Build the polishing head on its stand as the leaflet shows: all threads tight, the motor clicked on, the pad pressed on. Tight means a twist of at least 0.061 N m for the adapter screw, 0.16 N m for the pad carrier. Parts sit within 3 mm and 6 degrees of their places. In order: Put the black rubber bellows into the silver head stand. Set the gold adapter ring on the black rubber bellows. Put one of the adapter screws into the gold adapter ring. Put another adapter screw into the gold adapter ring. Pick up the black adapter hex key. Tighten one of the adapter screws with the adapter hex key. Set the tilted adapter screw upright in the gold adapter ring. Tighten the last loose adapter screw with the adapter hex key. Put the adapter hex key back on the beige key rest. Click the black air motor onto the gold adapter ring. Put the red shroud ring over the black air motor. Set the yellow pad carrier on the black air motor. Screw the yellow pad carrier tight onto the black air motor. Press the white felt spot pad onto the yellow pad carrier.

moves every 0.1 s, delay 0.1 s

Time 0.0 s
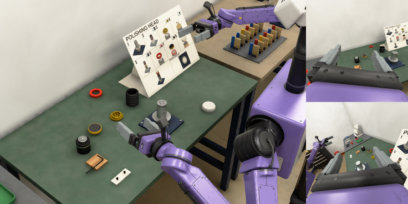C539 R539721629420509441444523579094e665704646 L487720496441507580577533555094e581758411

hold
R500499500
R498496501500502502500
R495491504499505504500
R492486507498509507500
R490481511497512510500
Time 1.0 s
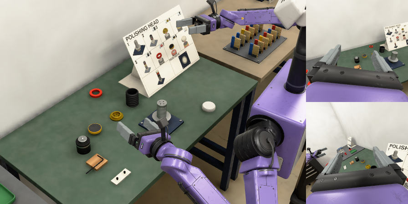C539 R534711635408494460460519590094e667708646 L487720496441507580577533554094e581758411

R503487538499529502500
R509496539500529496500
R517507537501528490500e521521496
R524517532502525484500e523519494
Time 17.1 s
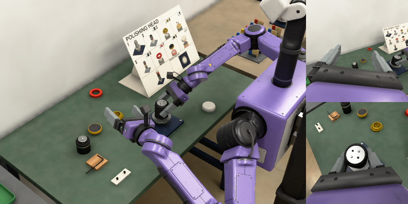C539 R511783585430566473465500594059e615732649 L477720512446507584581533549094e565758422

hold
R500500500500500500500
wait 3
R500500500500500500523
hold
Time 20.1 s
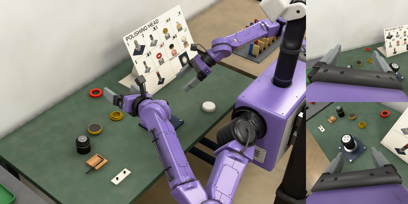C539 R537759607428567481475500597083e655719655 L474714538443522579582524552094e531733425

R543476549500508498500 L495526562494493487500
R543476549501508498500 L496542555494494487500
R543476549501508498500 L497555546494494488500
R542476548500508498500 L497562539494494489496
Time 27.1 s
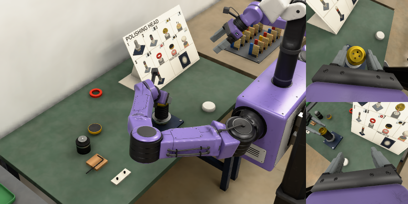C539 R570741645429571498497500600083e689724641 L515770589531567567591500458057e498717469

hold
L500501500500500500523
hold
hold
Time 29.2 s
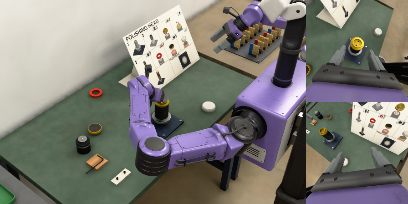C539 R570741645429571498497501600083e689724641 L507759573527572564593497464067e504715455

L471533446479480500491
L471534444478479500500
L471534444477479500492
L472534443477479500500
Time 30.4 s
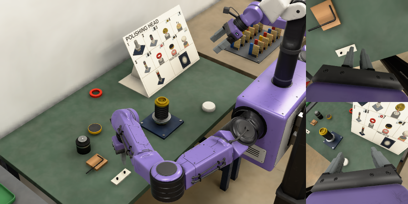C539 R570741645429571498497500600083e690724641 L480790519500600507593497538022e513722439

L497504492496497500500
hold
hold
L501506499
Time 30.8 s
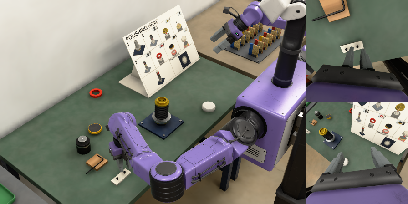C539 R570741645429571498497500600083e689724641 L478793514500600500590500543022e513722439

L501512499
L501516499
L501514499
L500512500
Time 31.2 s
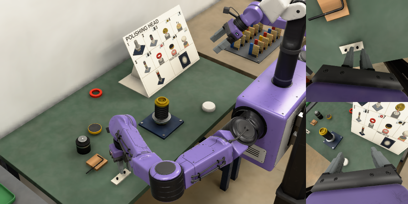C539 R570741645429571498497500600083e689724641 L479797514500600500590500543022e513722440

L500510500
L500507500
hold
hold
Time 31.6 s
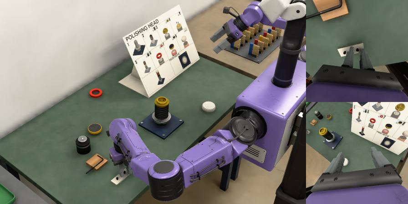C539 R570741645429571498497500600083e689724641 L479800514500600500590500543022e512723440

hold
L500500500500500500478
hold
hold
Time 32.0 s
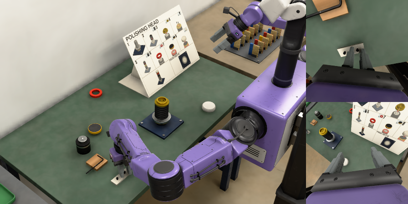C539 R570741645429571498497500600083e689724641 L479800514500600500590500543007e512723440

hold
L500499500
L500491500
L501483501
L503476505500499500500
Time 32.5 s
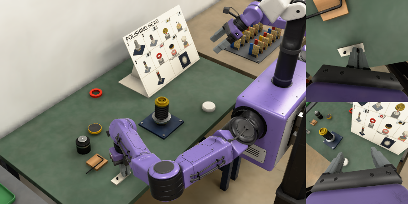C539 R570741645429571498497500600083e689724641 L479798514500600500590500543007e513722440

L507475512500498500500
L513475526500497500500e490493512
L520476539500495500500e483487525
L525476550500494500500e478483535
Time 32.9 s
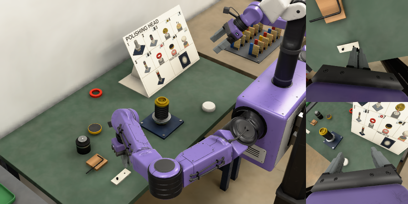C539 R570741645429571498497500600083e689724641 L482789521500600500589500546007e510720443

L528474555500494500500
L529474557500494500500
L530474557500493499500
L530474557501493499500
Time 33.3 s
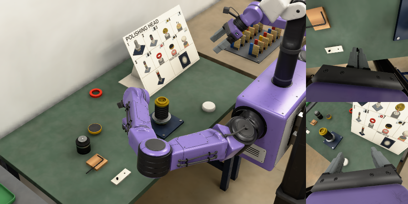C539 R570741645430571498497500600083e689724641 L490782537500600499586501552007e504714454

L530473557501493500500
L530473557501493500500
L529473557501493500500
L529473558501493500500
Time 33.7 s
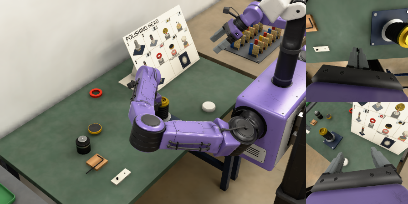C539 R570741645430571498497500600083e689724641 L501772557500600499581501559007e499707472

L529474558501494500500
L529479557500495500500
L527486554500496500500
L522493545
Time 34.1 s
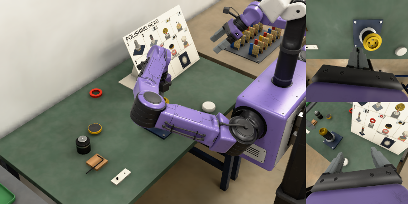C539 R570741645430571498497500600083e689724641 L510764576500600499577501564007e500702491

L516498534
L509501519
L503501508
hold
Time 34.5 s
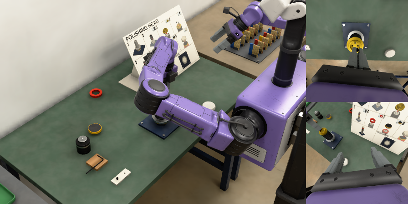C539 R570741645429571498497500600083e690724641 L516764587500600499576501565007e502701505

L499500500501500500500
hold
L500500500
L501502500
L501507499
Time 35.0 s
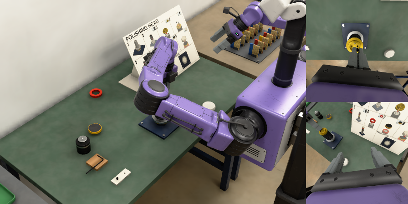C539 R570741645429571498497500600083e690724641 L516764587500600500576500565007e502701505

L501511499
L501512499
L500511500
L500509500
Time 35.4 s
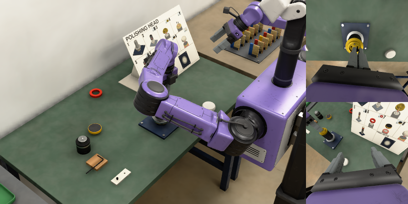C539 R570741645429571498497500600083e690724641 L516767587500600500576500565007e502703505

L500508500
hold
hold
hold
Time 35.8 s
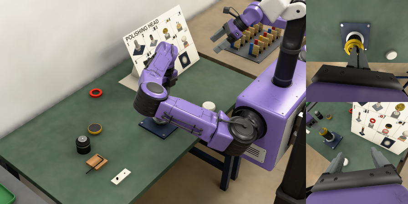C539 R570741645429571498497500600083e690724641 L516769587500600500576500565007e501703505

L500501500500500499515
hold
hold
hold
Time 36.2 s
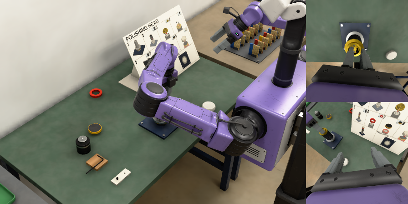C539 R570741645429571498497500600083e690724641 L516769587500600500576500565022e501704505

L500496499
L500488499
L500482500
L500480500
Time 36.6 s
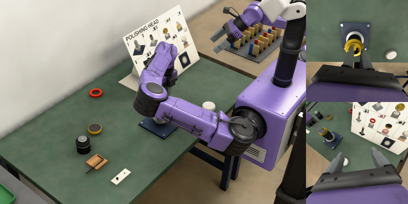C539 R570741645429571498497500600083e690724641 L516768587501600500576499565022e501703505

L501484500
hold
hold
hold
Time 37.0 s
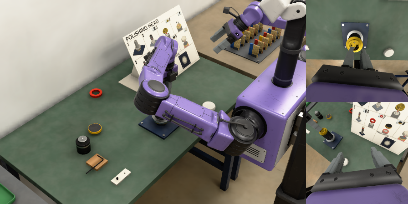C539 R570741645429571498497500600083e690724641 L516762587501600500576499565022e502701505

hold
L494504489500501500500
L487509477500502500500
L478515460500503500500
L472519449500505500500
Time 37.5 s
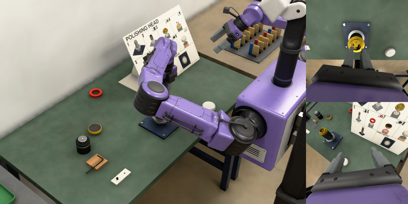C539 R570741645429571497497501600083e690724641 L515764585500600500576500565022e501701502

L468521442500505500500
L467522440500506500500e496516439
L467523439500506500500
L468524439499506500500
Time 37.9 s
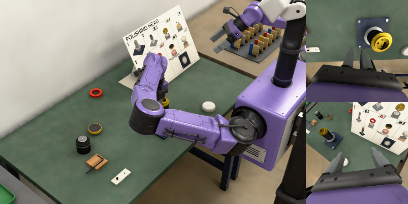C539 R570741645429571497497500600083e690725641 L503771564500600501580499559022e499706478

L468523439499505500500
L467523439499505500500
L467523439499506500500
L467523439499506500500
